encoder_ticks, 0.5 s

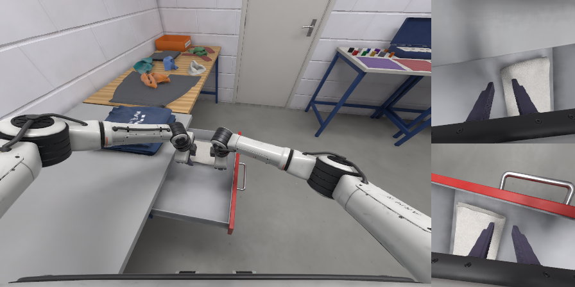R joints 58 9 -80 71 -136 77 158, 549 -26 736, 28 -2 -96, -96 8 -28, 42. L joints 80 22 -112 75 72 -52 -36, 574 120 736, 27 -5 -96, 95 -17 28, 42. Torso joints 358. Base. Head 0 48. Camera 149 0 1326, 67 0 -74, 0 -100 0
2713,2154,1143,2858,501,2930,3843,42,2956,2301,772,2907,2869,1455,1637,42,358,0,0,2048,2048,2594

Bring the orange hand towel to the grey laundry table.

2765,2172,1179,2916,563,3011,3813,45,3028,2323,791,2959,2934,1385,1618,45,358,0,0,2048,2048,2594
